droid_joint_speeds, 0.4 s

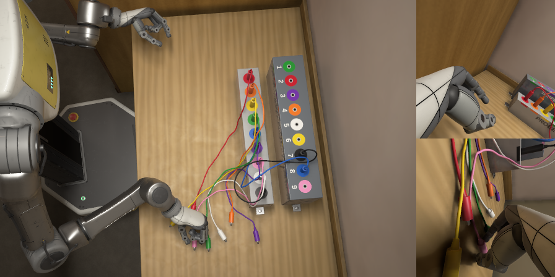R joints -14 33 -26 105 -35 -74 37, 398 -483 13, -13 -69 -71, 98 -19 1, 13, tips 15 30 134, 16 71 135, 7 47 80, -11 44 71. L joints -31 12 -28 132 -21 -35 91, 415 155 161, 54 -67 -51, -78 -63 0, 12, tips 15 -30 134, 17 -71 135, 7 -47 80, -11 -44 71. Torso joints 856. Base. Camera 443 -519 1460, 4 24 -97, 98 -18 -1

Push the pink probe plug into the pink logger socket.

[0.00, 0.00, 0.00, 0.00, 0.00, 0.00, 0.00, 0.95, 0.002, 0.013, 0.002, 0.003, -0.017, 0.001, 0.000, 0.000, 0.000, 0.000, 0.000, 0.000, 0.00, 0.00, 0.00, 0.00, 0.00, 0.00, 0.00, 0.88, 0.000, 0.000, 0.000, 0.000, 0.000, 0.000, 0.000, 0.000, 0.000, 0.000, 0.000, 0.000, 0.000, 0.000, 0.000, 0.000]
